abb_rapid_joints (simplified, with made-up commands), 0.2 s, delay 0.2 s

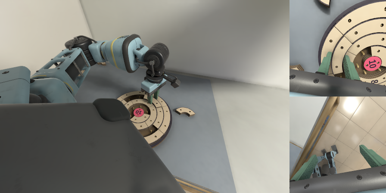R joints 152 74 -90 129 -68 105 -112, 376 -328 181, 0 0 -100, -17 -99 0, 110. L joints 123 65 -83 126 -88 94 -20, 428 285 57, 0 0 -100, -99 -14 0, 32. Torso joints 269. Base. Head 52 47. Camera 204 63 409, 42 54 -73, 79 -62 0
T_ROB_R: MoveAbsJ [151.9,73.6,-89.9,128.7,-67.8,104.7,-112.3], v10, fine, tool0;
T_ROB_R: g_MoveTo 110.0;
T_ROB_L: MoveAbsJ [123.0,64.8,-83.1,126.4,-88.2,94.1,-20.4], v10, fine, tool0;
T_ROB_L: g_MoveTo 31.7;
Set_torso [268.8];
Set_base [0.0,0.0,0.0];
Set_head [52.0,46.9];

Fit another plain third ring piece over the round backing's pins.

T_ROB_L: MoveAbsJ [124.0,64.7,-82.1,126.3,-86.8,95.3,-20.4], v50, fine, tool0;
Set_base [-0.1,-0.2,0.0];
